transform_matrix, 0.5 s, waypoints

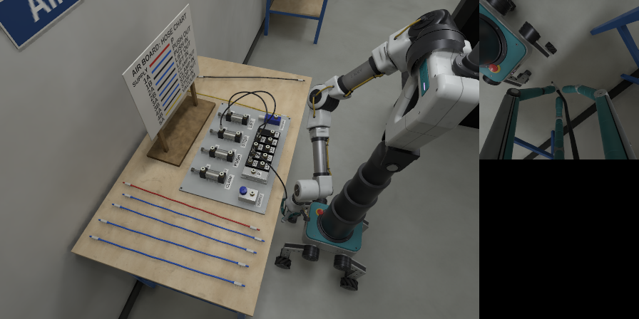R 281 127 621, 14 0 -99, 95 27 14, 17, tips 0 -16 199, 12 7 199, -13 8 198. Base. Camera 327 669 1841, 18 -53 -83, -95 -30 -1
matrix: -0.267 0.953 0.142 0.281 0.963 0.270 -0.003 0.127 -0.041 0.135 -0.990 0.621; gripper: 0.017; thumb: 0.000 -0.016 0.199; index: 0.012 0.007 0.199; middle: -0.013 0.008 0.198
base: 0.000 0.000 0.000

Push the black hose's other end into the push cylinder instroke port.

matrix: -0.268 0.953 0.142 0.282 0.963 0.271 0.000 0.127 -0.039 0.137 -0.990 0.618; gripper: 0.009; thumb: 0.000 -0.010 0.199; index: 0.008 0.005 0.199; middle: -0.009 0.005 0.199
base: 0.001 0.000 0.000
